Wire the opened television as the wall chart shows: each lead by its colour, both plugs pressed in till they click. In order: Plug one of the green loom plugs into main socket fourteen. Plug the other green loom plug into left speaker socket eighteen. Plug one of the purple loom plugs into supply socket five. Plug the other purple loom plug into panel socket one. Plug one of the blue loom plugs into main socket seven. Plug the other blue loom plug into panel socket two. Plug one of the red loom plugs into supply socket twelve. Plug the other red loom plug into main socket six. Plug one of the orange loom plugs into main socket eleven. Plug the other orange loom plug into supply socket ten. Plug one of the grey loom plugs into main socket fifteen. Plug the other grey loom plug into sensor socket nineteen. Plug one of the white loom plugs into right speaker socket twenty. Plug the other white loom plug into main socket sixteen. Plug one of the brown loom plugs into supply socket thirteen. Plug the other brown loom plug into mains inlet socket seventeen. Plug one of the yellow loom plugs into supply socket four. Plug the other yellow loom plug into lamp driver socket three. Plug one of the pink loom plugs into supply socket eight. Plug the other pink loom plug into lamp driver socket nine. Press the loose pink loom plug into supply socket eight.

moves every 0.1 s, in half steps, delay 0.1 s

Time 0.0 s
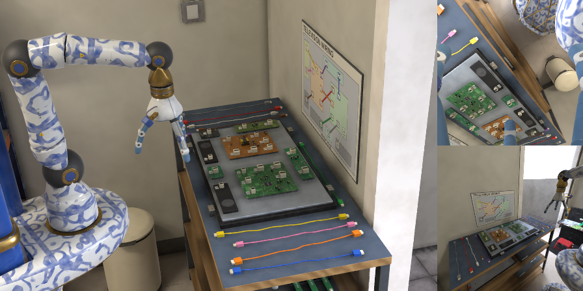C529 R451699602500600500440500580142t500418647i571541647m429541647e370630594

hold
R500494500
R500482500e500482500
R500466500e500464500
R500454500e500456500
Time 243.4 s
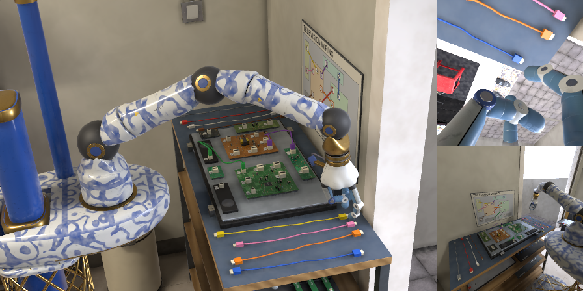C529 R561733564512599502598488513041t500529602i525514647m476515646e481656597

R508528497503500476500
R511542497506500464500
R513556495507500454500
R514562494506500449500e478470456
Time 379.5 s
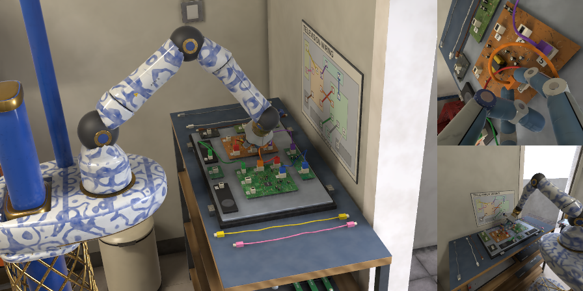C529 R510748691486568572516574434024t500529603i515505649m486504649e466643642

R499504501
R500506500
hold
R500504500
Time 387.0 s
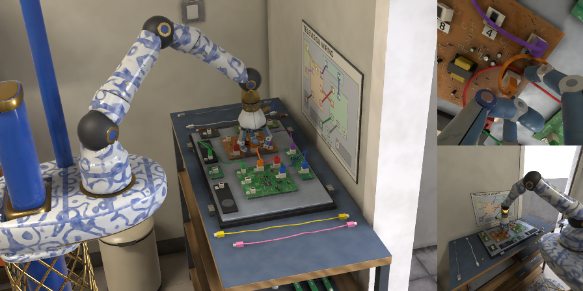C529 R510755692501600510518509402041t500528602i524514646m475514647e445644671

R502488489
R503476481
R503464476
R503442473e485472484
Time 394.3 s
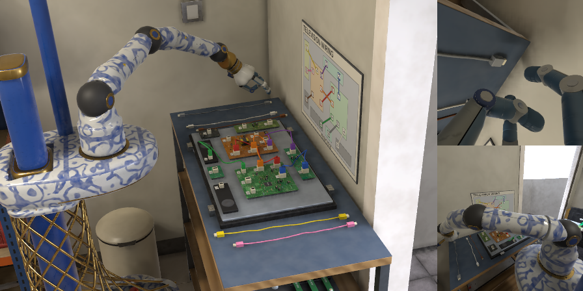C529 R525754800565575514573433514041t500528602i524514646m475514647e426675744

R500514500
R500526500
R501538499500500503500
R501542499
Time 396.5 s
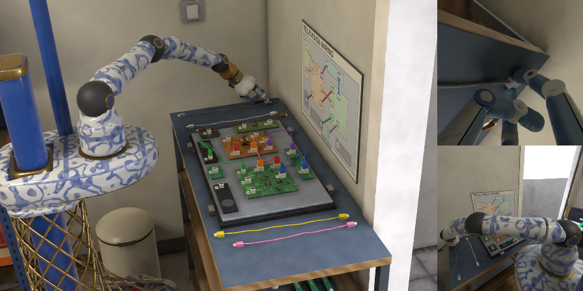C529 R525766800565575514574434513022t500528602i513506649m487507650e428683745

Ri487495495
R499502499
R499490499
R500476500
R500466500
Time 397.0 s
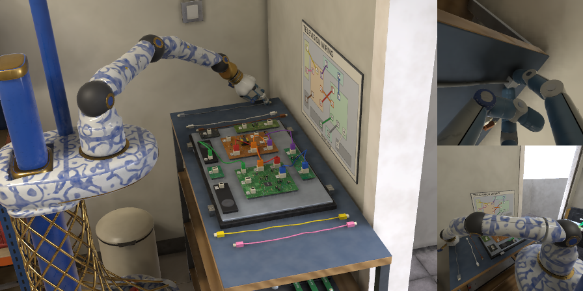C529 R525765800564575513574434514021t500528602i512504649m486504650e427682745

R501468499
R500480500
hold
hold
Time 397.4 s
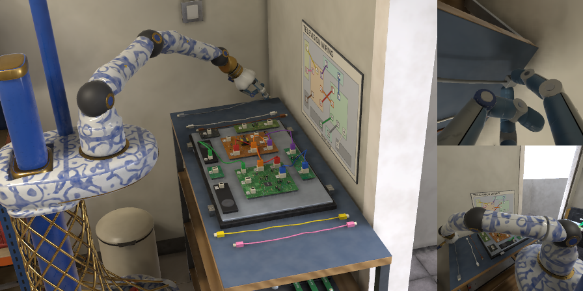C529 R525759800564575514574434514021t500528603i512503649m486504650e427678744

hold
R497496497
R491488498
R486478498499500501500
R480470495
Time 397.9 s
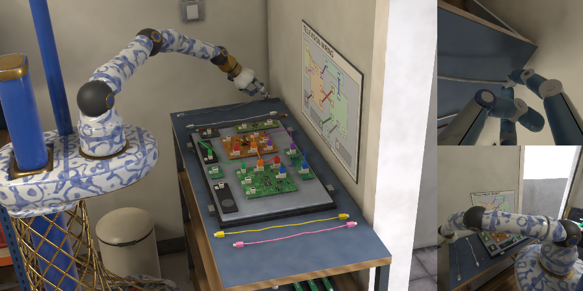C529 R524758799564576514574434514021t500528602i512503649m486504650e426676745

R471460493500502503500
R463446493499502504500
R456436492499500504500
R449428491499500507500
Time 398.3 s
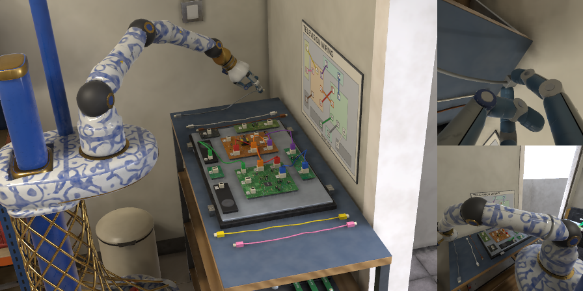C529 R518749798563577513576436514021t500528603i512503649m486504650e421666744

R439416487
R434408486497502506500
R429400486498502509500
R427394485498500509500e446428461
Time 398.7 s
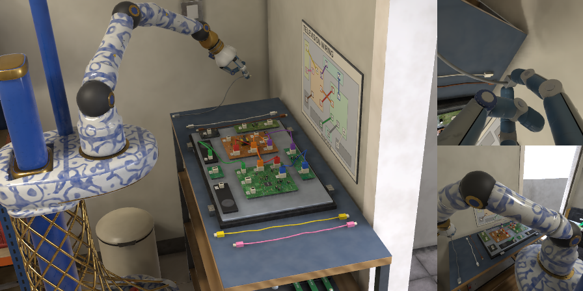C529 R502728796559580513578439514021t500528602i512503649m486504650e407644737

R424392485496500507500e447434457
R423392486496502507500e454438452
R426394483498502509500e460444449
R426394483496500510500
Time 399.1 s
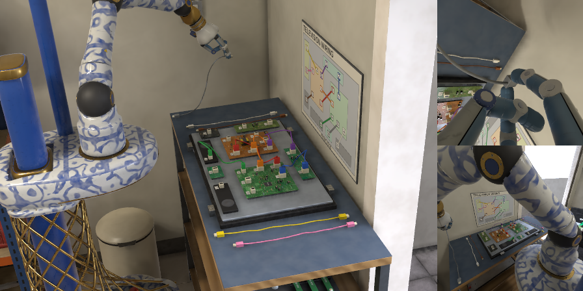C529 R488708793556582512581443515021t500528602i512503649m486504650e399633729

R431398478495500509500
R439406469495498509500
R447416457496494510500
R455426445496492510500
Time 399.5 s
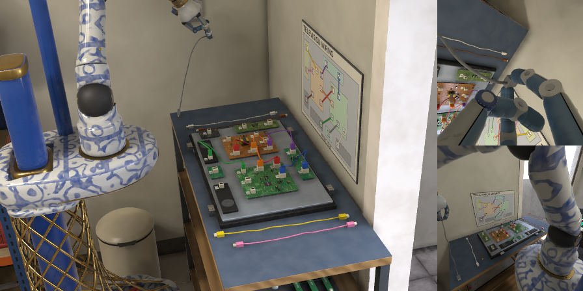C529 R471683787549586512584449519021t500528602i512503649m486504650e391619712

R464436432495490512500
R475446420493486513500
R488458410493482513500
R496468398493480513500
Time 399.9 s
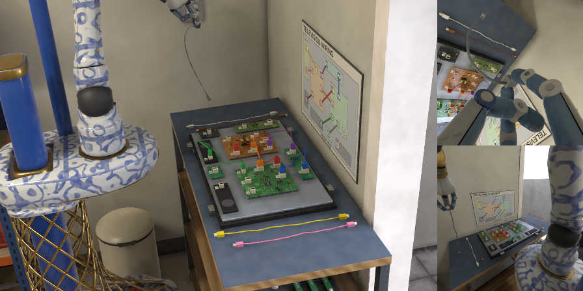C529 R464672773542590514586456527021t500528602i512503649m486504650e392613697

R506478384491478513500
R514486375491476513500
R521494370492474514500
R524498367489472515500e524506403
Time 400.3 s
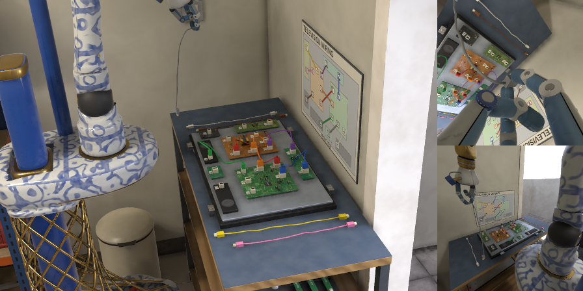C529 R464666749531594516583465543021t500528602i512503649m486504650e397608673

R525498366488472513500e523510410
R528498366488474513500e518514421
R528498366488474513500e514516431
R528500369486472512500e514518440
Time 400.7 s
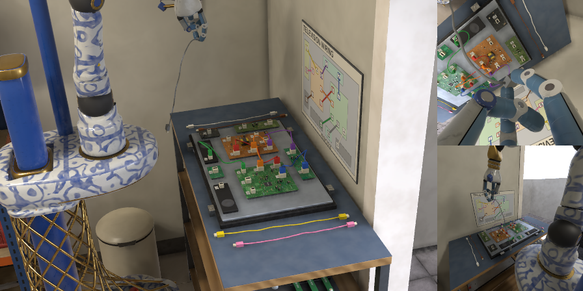C529 R470666716518597515573477564021t500528602i512503649m486504650e403612647

R530500367486472512500e515520446
R530498367485472511500e515520451
R530498367486472509500e516522455
R530498370485474508500e517522461
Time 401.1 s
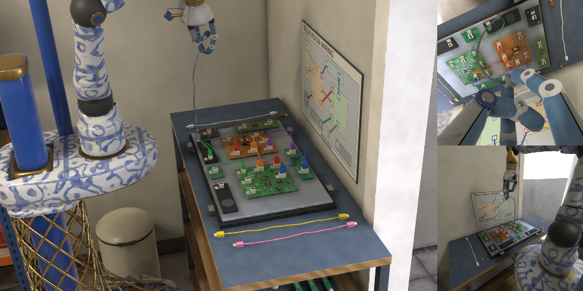C529 R476666691508599510560487579021t500528603i512503649m486504650e405615637

R531498368482472508500e520522464
R533500370483472506500e523522466
R534500371483474506500e524524468
R535500370482472505500
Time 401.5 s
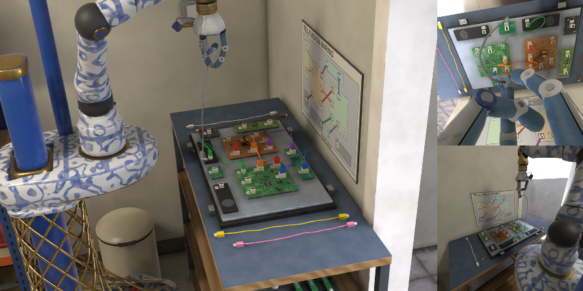C529 R483666662502600501542498591021t500528602i512503649m486504650e409621628

R537504374482472505500
R539508378483474504500e522518485
R540512379483474501500e521514492
R542514384483476501500e525520488
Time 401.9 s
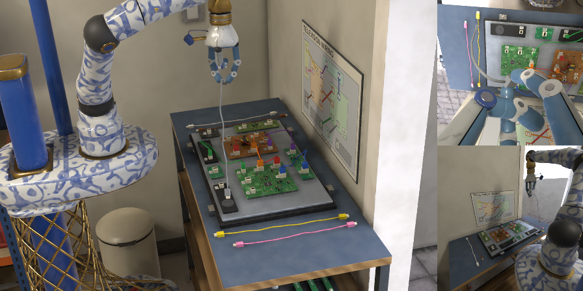C529 R492668631499599489520511597021t500528603i512503649m486504650e417628621

R546520388483476501500
R549524390482476499500
R546526396483476498500
R545528403486478498500
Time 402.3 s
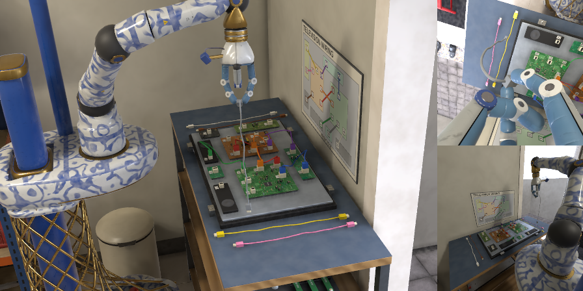C529 R501672609501598480503520598021t500528602i512503649m486504650e423633618

R543528415486482498500
R539526428487484499500
R533522438489486498500
R527520446490488496500
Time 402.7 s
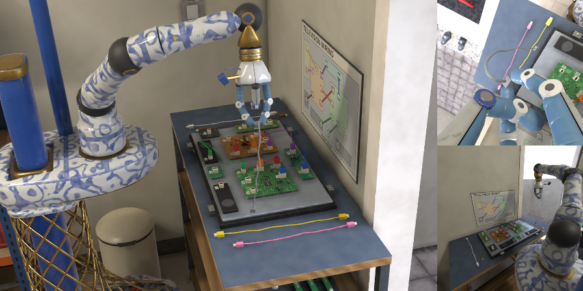C529 R512679589505596472488529595021t500528603i512503649m486504650e432642615

R521514457491492498500
R517510467493494499500
R512508478496494499500
R506504484
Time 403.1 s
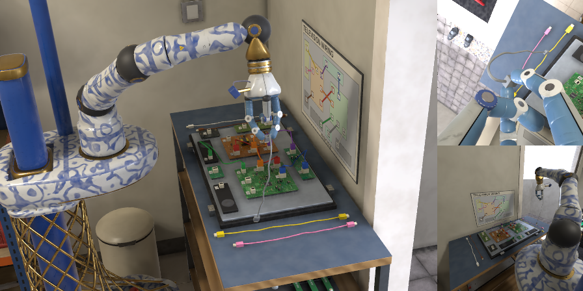C529 R517683581507594468482533593021t500528602i512503649m486504650e435646614

R502500491
R501498499497500500500
hold
hold
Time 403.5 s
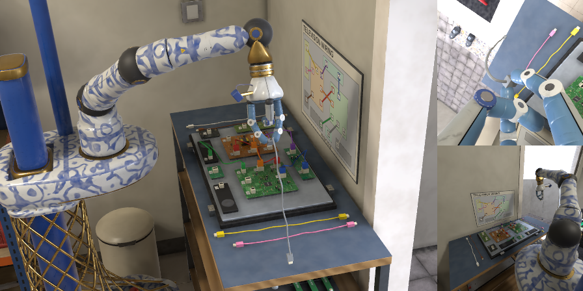C529 R517683579508594467481534592021t500528602i512503649m486504650e435646614

hold
hold
R500504506
R499510513
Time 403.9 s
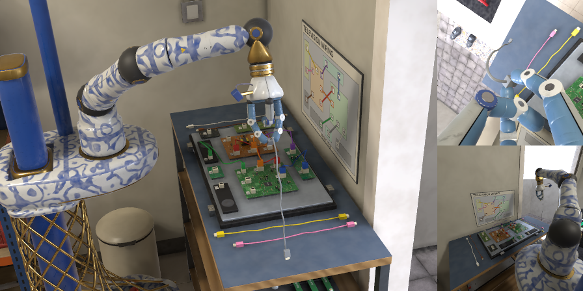C529 R517683579508594466481535592021t500528602i512503649m486504650e435646614

R500516524
R500524538499500499500
R500532557494500497500
R496540572491500498500
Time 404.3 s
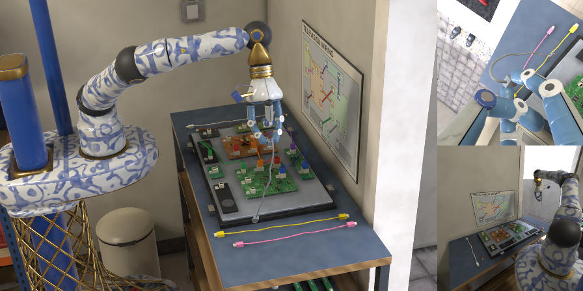C529 R517688586509593465482536591021t500528602i512503649m486504650e432644613

R494542587489500498500
R492544598486500498500
R490548605481500497500
R491552608479500497500
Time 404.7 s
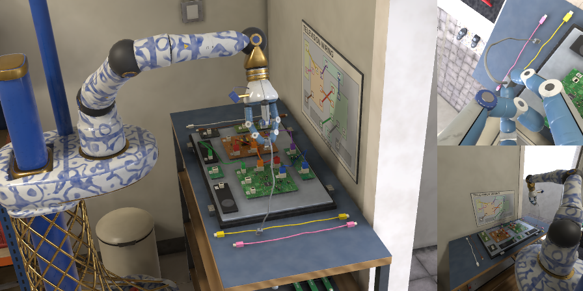C529 R516698606511589455483546587021t500528603i512503649m486504650e430639617

R491558608477500495500
R490566605477500495500
R491574595477500495500
R493584588479500497500
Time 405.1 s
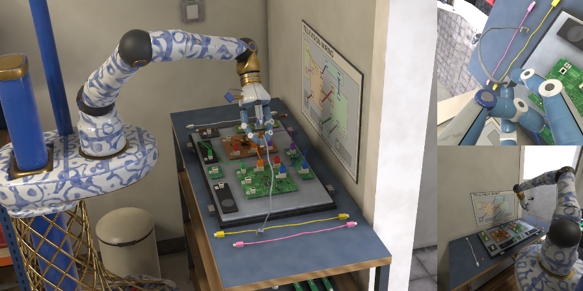C529 R514710626513580441484560578021t500528602i512503649m486504650e437638624

R492586577481500497500
R494582563486500498500
R495576550490500499500
R496568537
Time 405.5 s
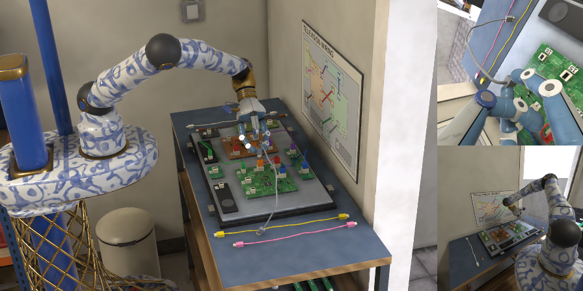C529 R512730644515569429486572568021t500528603i512503649m486504650e456649636

R497554524499500499500
R499538516
R499524510
R497514506
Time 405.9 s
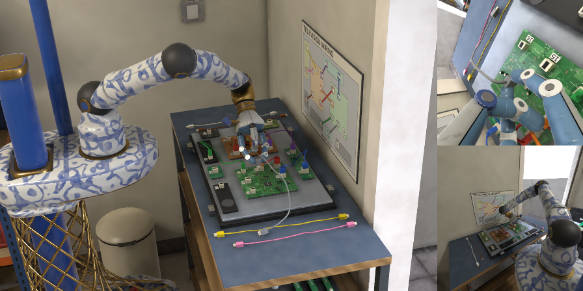C529 R511740649515568428487574566021t500528602i512503649m486504650e460655639

R499506501
hold
hold
hold
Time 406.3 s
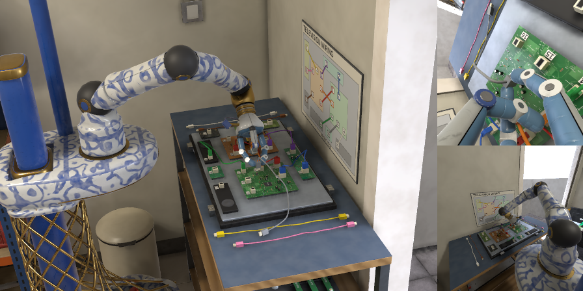C529 R511743650515568428487573567021t500528603i512503649m486504650e461656639

hold
hold
hold
hold
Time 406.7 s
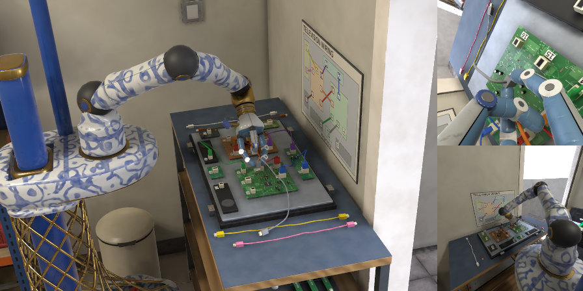C529 R511743650515568428487573567021t500528602i512503649m486504650e461656639

hold
hold
hold
hold
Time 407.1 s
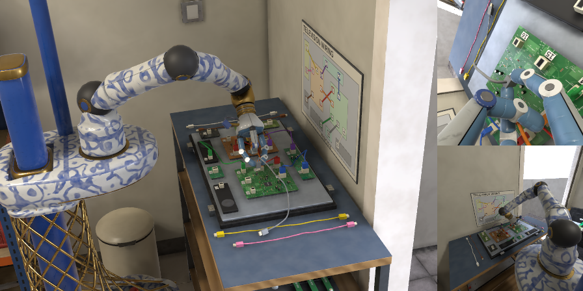C529 R511742650515568428487573567021t500528602i512503649m486504650e461656639

hold
hold
hold
R492502500
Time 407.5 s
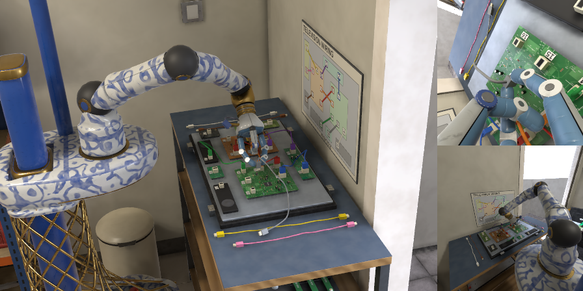C529 R511742650515568428487573567021t500528602i512503649m486504650e461656639

R480504501500502500500
R466506499
R457508496501502499500
R466512496500504497500
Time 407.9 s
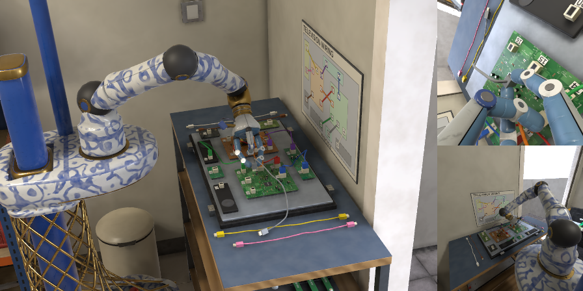C529 R507744650515568428487573567021t500528602i512503649m486504650e460655638

R479514497
R493514499
R500510497
R503504497
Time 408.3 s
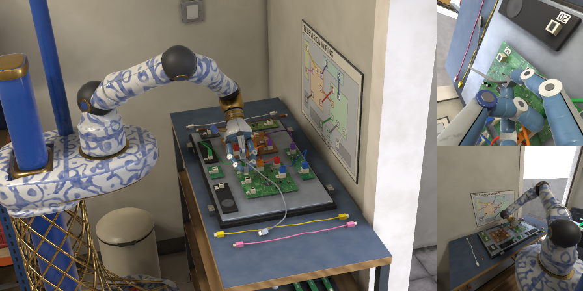C529 R502747649515568428490574567021t500528603i512503649m486504650e460656637

hold
hold
hold
R501504499
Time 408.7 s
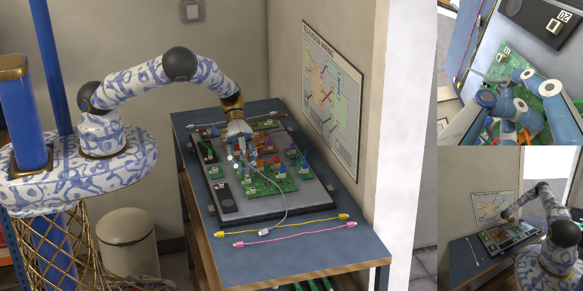C529 R502747649515568428490574567021t500528602i512503649m486504650e460656637

R503506497
R503506497
R501506499
R503506500501500499500
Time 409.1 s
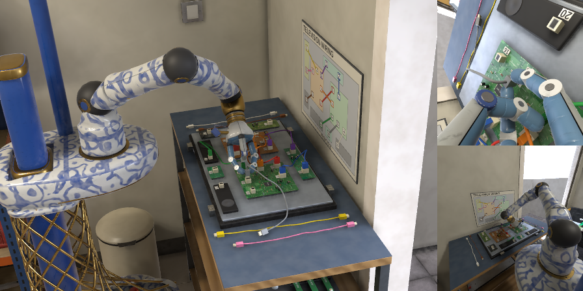C529 R502748648514568428490574567021t500528602i512503649m486504650e461657637

R504504498
R501506499
R501506499
R501506499
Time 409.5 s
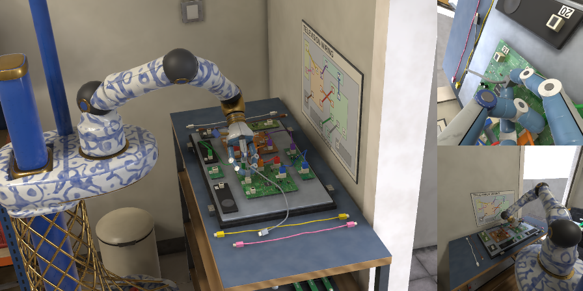C529 R503749648515568428490573567020t500528601i512501649m486503649e461657637

R501508499
hold
hold
hold
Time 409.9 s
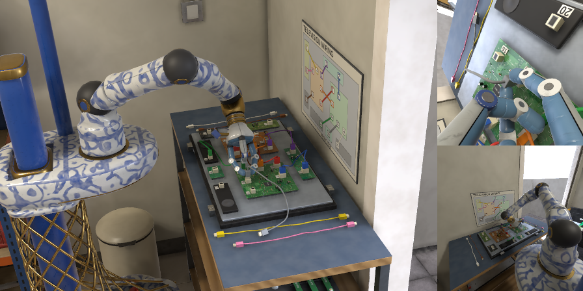C529 R503749648515568429490573568020t500528601i512500649m486502649e461658636

R501504499506500503500
R503502497514500505500
R503500494524500506500
R500500494531500507500
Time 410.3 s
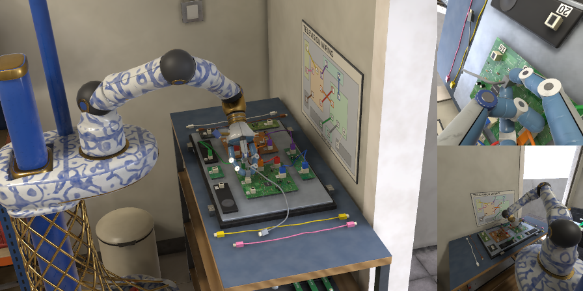C529 R503749648513574434488567573020t500528602i512500649m486502649e459657634

R498502493539500508500
R500502492542500511500
R501502490544500511500
R501502490544500511500e453524433
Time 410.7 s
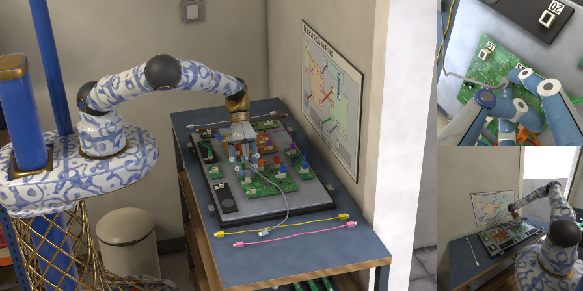C529 R503749648508590458484543589020t500528602i511500648m486501649e451655622

R500502492543500509500
R502504491541500508500
R501504493540500510500
R501504493536498508500e473528464
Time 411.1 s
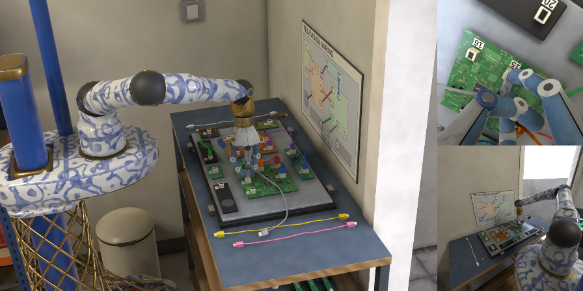C529 R503749647500600491482509598019t500528602i511501648m487502649e440663607

R500504494527498506500e479512478
R501502496516500504500
R501504499503500500500
R499504501493500499500
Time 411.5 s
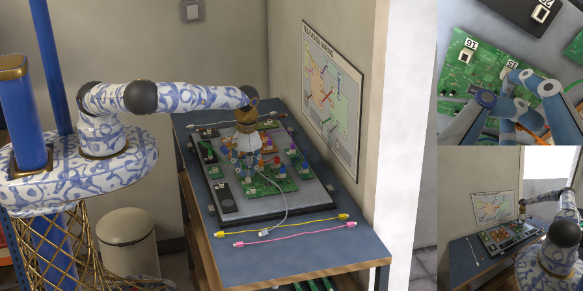C529 R503749646498600504481496598019t500528602i511501649m487502649e438664604

R499502501493500499500
hold
hold
Rt500491516
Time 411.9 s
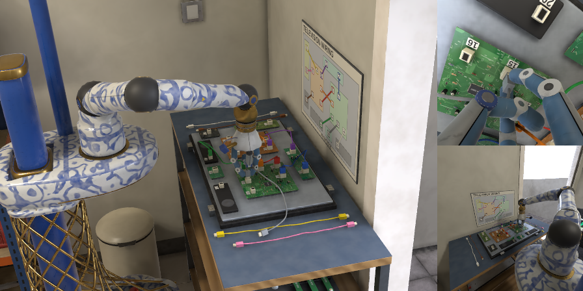C529 R503749646499600500481500598020t500528603i512501649m486502649e438663605

Rt500489518
hold
Rt500495508
hold
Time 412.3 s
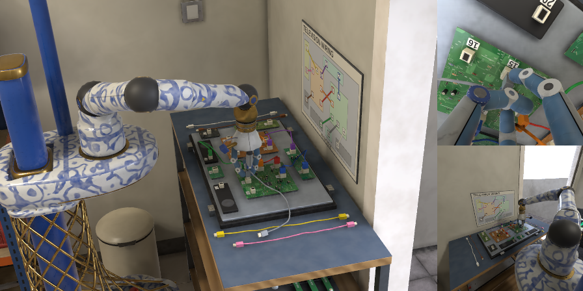C529 R503749646499600500481500598014t500518619i512500649m486502649e438663605

Rt500499503
Rt500499503
hold
hold
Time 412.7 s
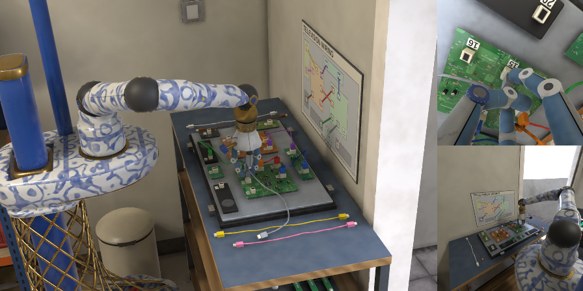C529 R503749646499600500481500598013t500518622i512500649m486502649e438663605

R500504500500502500500
R500506500499508501500
R500508500500512503500
R500508500500514500500
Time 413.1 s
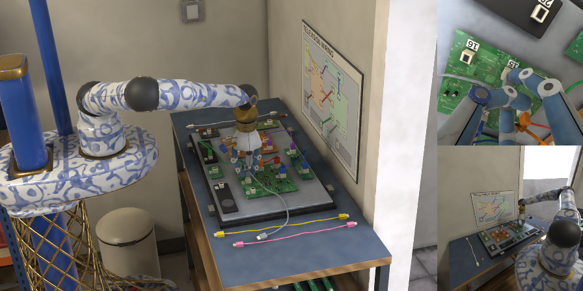C529 R503749646498600499485500599014t500518622i512500649m486502649e438663606

R499510499500512500500
R499512499500508500500
R499514499501502499500
R499514499500494497500
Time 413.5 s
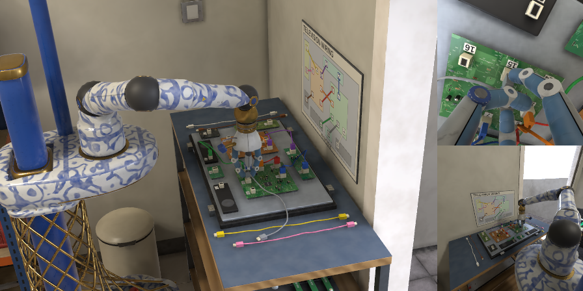C529 R503750646499600500492500600013t500518622i512500648m486502649e438663606

R499514499500488497500
R499514499500490500500
R499516499500498503500
R501514499499506507500
